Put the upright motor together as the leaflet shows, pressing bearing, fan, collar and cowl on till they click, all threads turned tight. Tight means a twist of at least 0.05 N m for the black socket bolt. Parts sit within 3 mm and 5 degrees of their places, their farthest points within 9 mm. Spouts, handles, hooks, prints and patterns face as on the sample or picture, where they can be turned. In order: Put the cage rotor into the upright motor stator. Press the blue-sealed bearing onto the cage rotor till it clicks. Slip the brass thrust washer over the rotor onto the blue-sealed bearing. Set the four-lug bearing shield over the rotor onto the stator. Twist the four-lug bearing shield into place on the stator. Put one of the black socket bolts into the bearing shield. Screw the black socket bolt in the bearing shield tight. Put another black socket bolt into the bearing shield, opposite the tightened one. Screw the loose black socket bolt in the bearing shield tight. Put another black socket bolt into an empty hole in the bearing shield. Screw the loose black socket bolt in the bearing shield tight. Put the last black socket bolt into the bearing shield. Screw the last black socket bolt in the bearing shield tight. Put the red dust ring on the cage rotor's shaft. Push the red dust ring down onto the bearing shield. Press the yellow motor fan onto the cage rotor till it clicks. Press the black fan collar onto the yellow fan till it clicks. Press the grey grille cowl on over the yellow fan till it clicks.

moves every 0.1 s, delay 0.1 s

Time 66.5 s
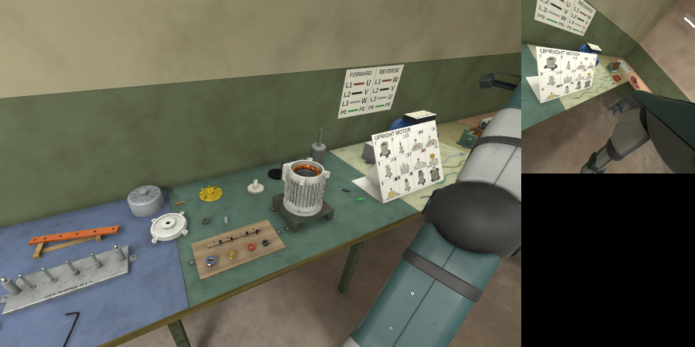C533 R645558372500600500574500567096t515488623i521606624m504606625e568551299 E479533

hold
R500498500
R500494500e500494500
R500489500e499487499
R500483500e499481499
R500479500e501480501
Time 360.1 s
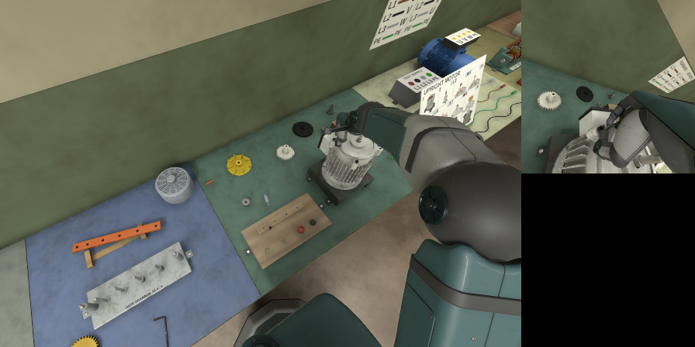C558 R565647376500600500511500599006t519531608i518561608m507543574e556551271 E558558

R489501494t500503498
R492501487t501503498
R500500487t501501499
R508499493500501500500t501500500
R511500498500502500500t501499501
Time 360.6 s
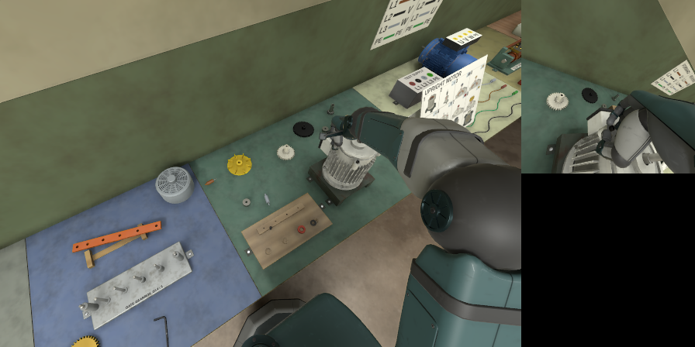C558 R561647372500600500510500600003t517534606i518561608m507543574e555548268 E558558

R513500500
R514499507500502500500
R514499514500502501500
R511499513
R496500506500500501500
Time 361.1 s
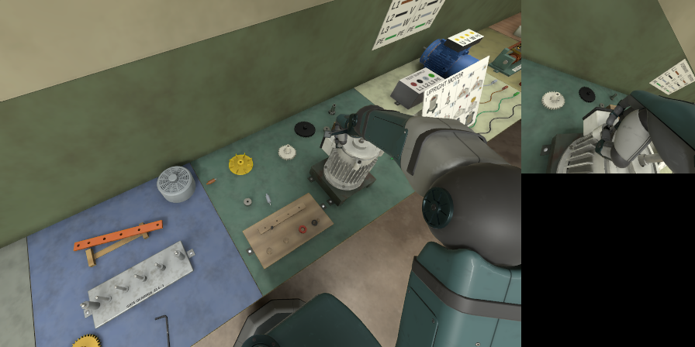C558 R566647375501600500512500599004t518533607i518560607m507543574e557550270 E558558

R488501504500498500500
R487501503t498502498
R489501494500498500500t500503498
R493502486
R501500487500500500500t501501499
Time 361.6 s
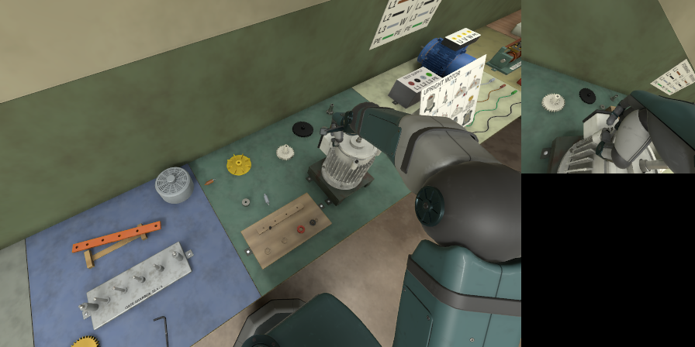C558 R561647375500600500510500600005t516532607i518561608m507543574e555550270 E558558

R507499493500502500500t501500500
R511500499500502500500
R513500499500502500500
R513499502
R513499506
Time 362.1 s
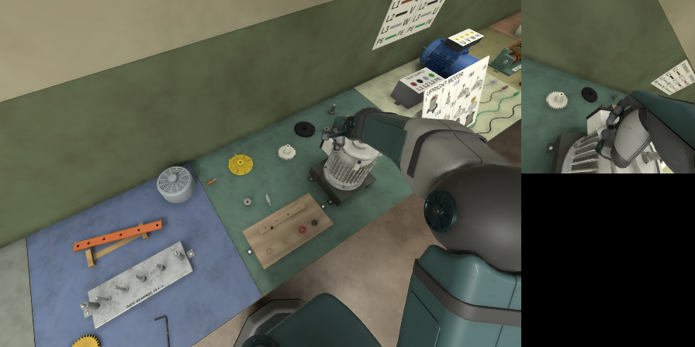C558 R563647371501600500510500599003t517533606i519560607m507543574e557548267 E558558

R513499506
R513498503501502501500i498505502
Ri498504502
R499499500i500501500
R497500501t495499500
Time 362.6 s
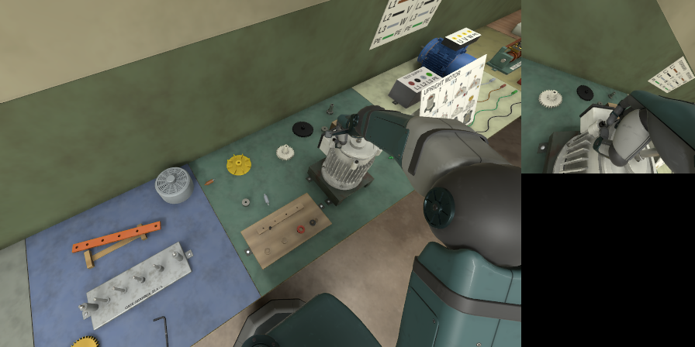C558 R565647374500600500512500599003t522534606i518561608m507543574e556550269 E558558

R498500500t495499500
R497500500
Rt495499500
hold
R500499500
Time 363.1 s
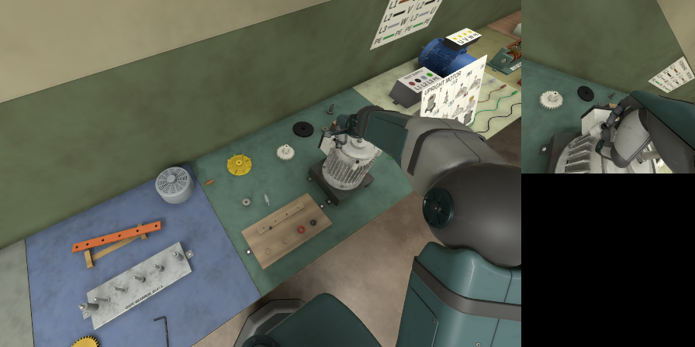C558 R565647374500600500512500599004t518533606i518561607m507543574e556549269 E558558

Rt497499501
R501499505
R501500509
R498500508500499500500t498500500
R493502504
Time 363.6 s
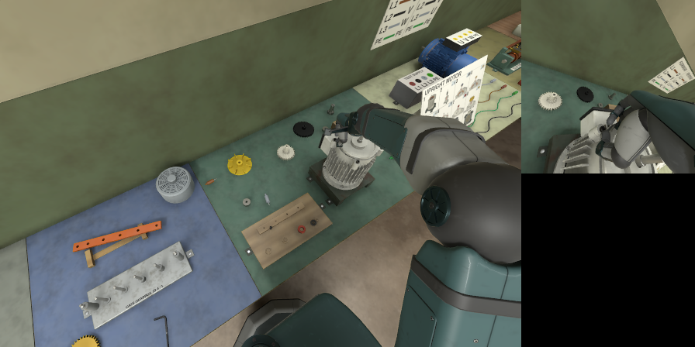C558 R565647376500600500512500599006t517531607i518561607m507543574e556551270 E558558

R490502504500498500500t499502499
R489502502t501502498
R491502493t504503498
R494502485t506503498
R501501487
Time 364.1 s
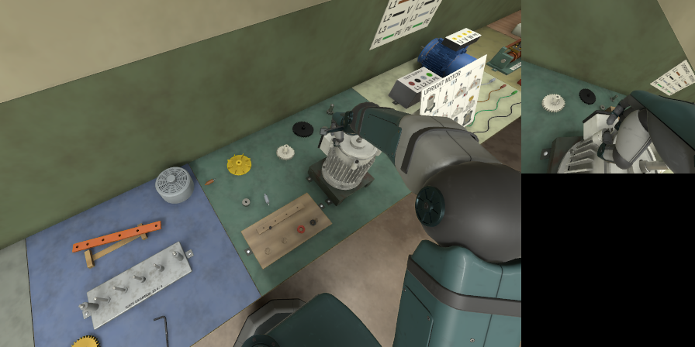C558 R561647375500600500510500600005t515532606i518561607m507543574e555550270 E558558

R507499493500501500500t501500500
R510500498t500500501
R513500500500502500500i499498500
R513500507
R513500515
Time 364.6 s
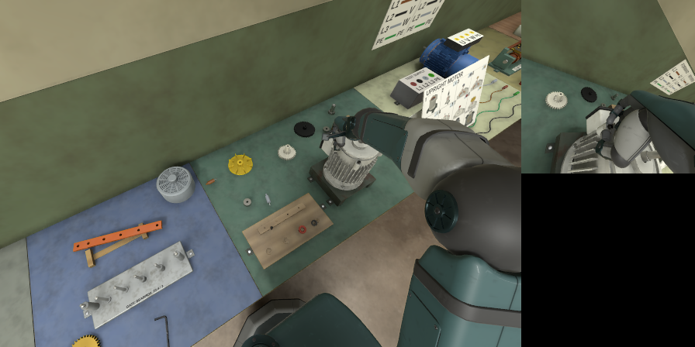C558 R563647371501600500511500599004t517533606i519562607m507543574e556548267 E558558

R509499514
R504497509500501501500i498508503
R501497507500500501500i497511504
R498497506t501502498i497513504
R497497498500499500500t501502498i497515504
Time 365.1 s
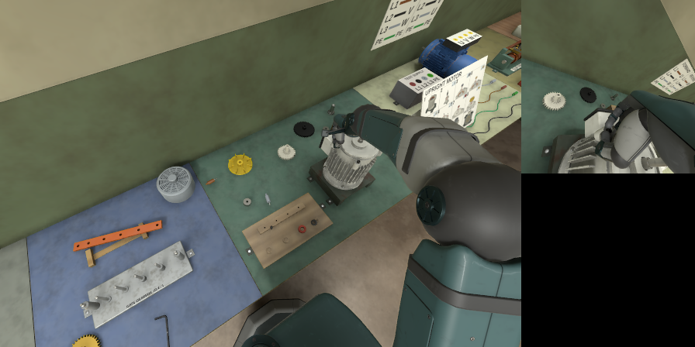C558 R563648375500600500510500599001t517531608i519552605m507543574e556551271 E558558

R497497490i496516505
R501498491500501501500i497515504
R505499495i497511503
R510500498499502500500i498507502
R513500501
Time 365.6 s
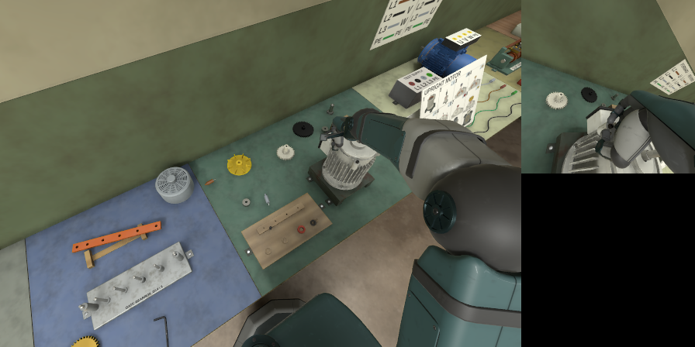C558 R562647371500600500510500599006t518533606i518565607m507543574e555548268 E558558

R514500510500502500500i498504503
R513499517
R510499516501501500500i497507504
R505497512i496512506
R501497509501500501500t499500500i495516506
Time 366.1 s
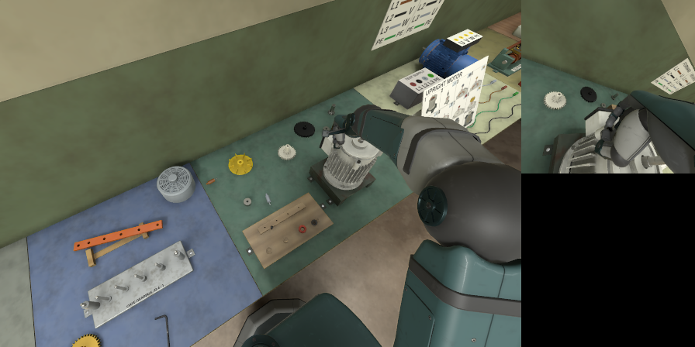C558 R564648375501600499511501599001t518532606i519554605m507543574e557551271 E558558

R498497507t499501500i495519506
R496497499500499500500i495520506
R496497491t499501500i495522506
R501498492499501500500i495520505
R506500497
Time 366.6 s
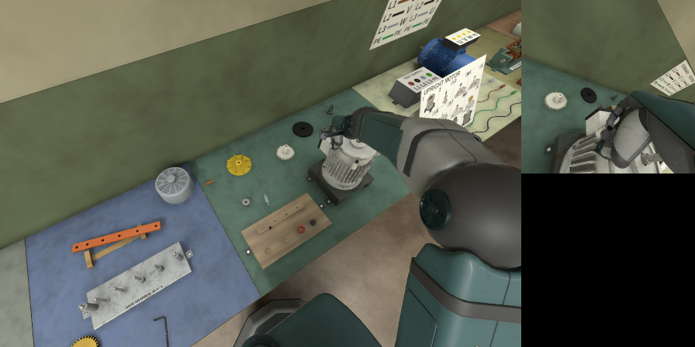C558 R561647372500600501509499600005t518533606i518562608m507543574e555548268 E558558

R510500500500502500500i496511504
R513500501i496509504
R513500506i496508504
R512500510i496507505
R512500508
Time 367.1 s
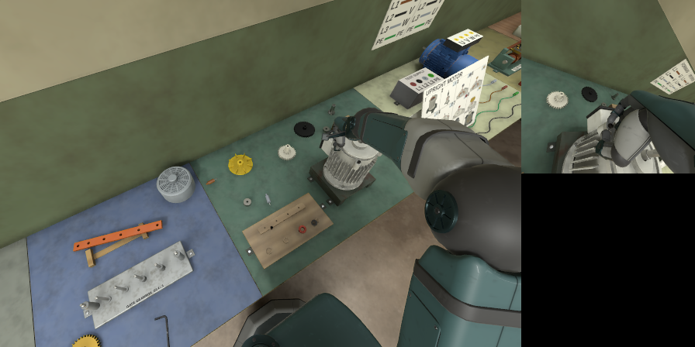C558 R563647372500600499511500599005t517533607i518564608m507543574e556548268 E558558

R512499505i496511505
hold
R512499503500502501500i496514506
hold
Ri495515506
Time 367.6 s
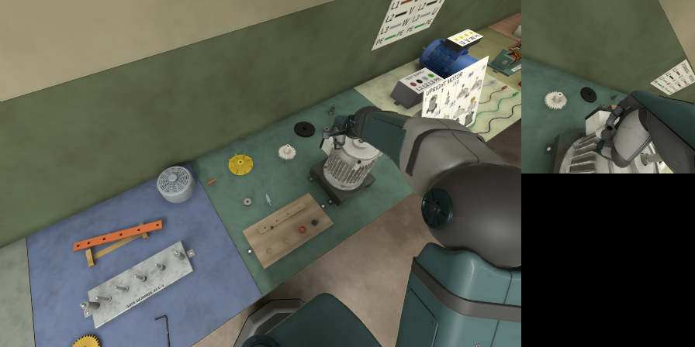C558 R564647373501600500511500599002t517533607i518559607m507543574e557549269 E558558

Ri495516506
Ri495516505
Ri495517505
Ri494517505
R511499503500501500500i494518505
R509499504500497498500
R507499505500493495500i494519506
R506499505500491494500
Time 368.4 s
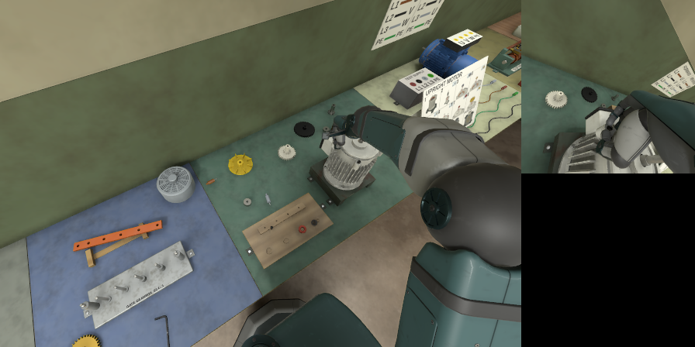C558 R563647373503600499506500600003t517533607i518559607m507543574e557549269 E558558

R506499506500491494500i494520506
R506499506501491493500
R506499506501491493500
Ri494521506
R507498506500498498500
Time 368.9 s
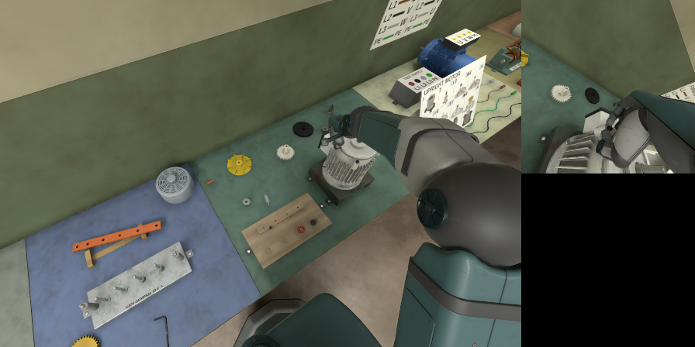C558 R562647373514599501490500600003t517533607i518559607m507543574e555549270 E558558

R506499506i493522506
hold
Ri493523506
R506499507
R506499507501499498500
Ri493523506
Ri493524506
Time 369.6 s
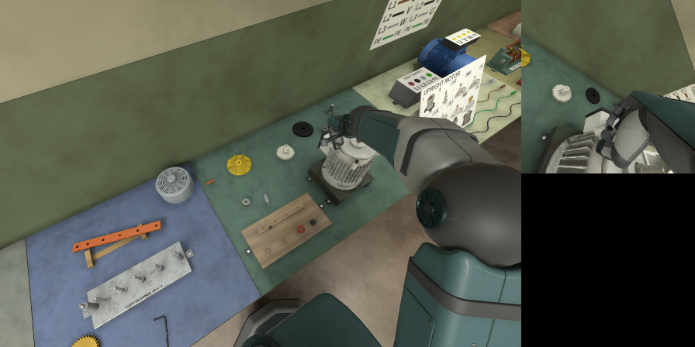C558 R562647373514599501490501599003t517533607i518560607m507543574e554549270 E558558

hold
R506499507t501505500i497512505
Ri499504502
Rt500504500i499502501
Rt500502500i500503501
hold
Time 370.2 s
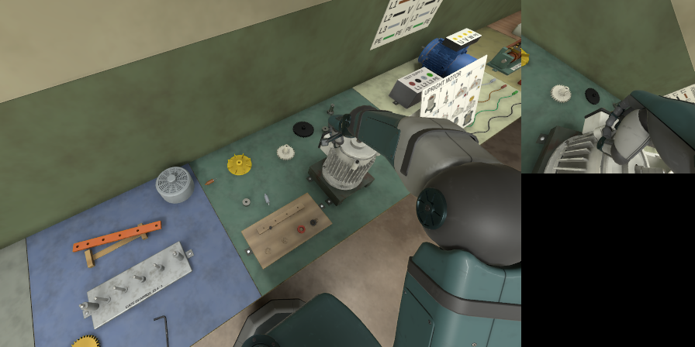C558 R562648374514599501490500599000t518538606i519556607m507543574e554550270 E558558

Rt500501500i499504501
Rt500501498i500498499
Rt502510493i502490495m500500497
Rt503518487i504484489
Rt503522484i503483487m500500497
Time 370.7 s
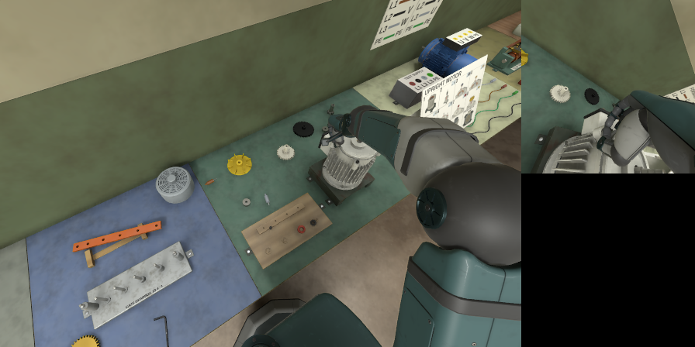C558 R562647374515599502490500599000t518537606i521554607m507543573e554550269 E558558

Rt503524483i503481486m500500497
Rm500500497
Rm500500497
R505499501m500500497
hold
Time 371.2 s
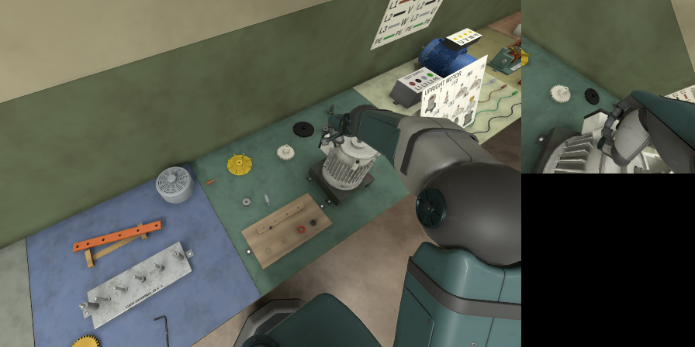C558 R562647374515599501490500599000t518537607i519554608m507543568e554550270 E558558

Rm500500497
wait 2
Rm500501498
R505499501500502501500
R505499501500504503500
R505499501500505503500
